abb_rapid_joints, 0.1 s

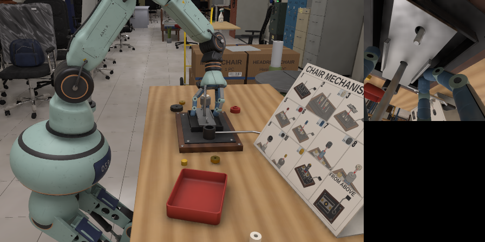R joints -30 21 105 -35 60 40, 417 129 902, 9 -42 -90, 98 20 0, 46, tips 0 -78 146, 7 3 146, -7 3 146. Torso joints 194. Base. Camera 454 -907 1304, -14 91 -39, 99 15 0
MoveAbsJ [-29.9,20.8,104.5,-34.8,59.5,39.9], vmax, fine, tool0;
g_MoveTo 46.1;
Set_thumb [0.0,-77.7,145.9];
Set_index [6.9,3.3,146.0];
Set_middle [-7.1,3.5,146.0];
Set_torso [194.0];
Set_base [0.0,0.0,0.0];

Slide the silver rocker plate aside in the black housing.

MoveAbsJ [-30.0,20.6,105.0,-34.9,59.4,40.1], vmax, fine, tool0;
g_MoveTo 31.0;
Set_thumb [0.0,-59.7,146.9];
Set_index [4.7,2.6,146.2];
Set_middle [-3.1,2.5,147.0];
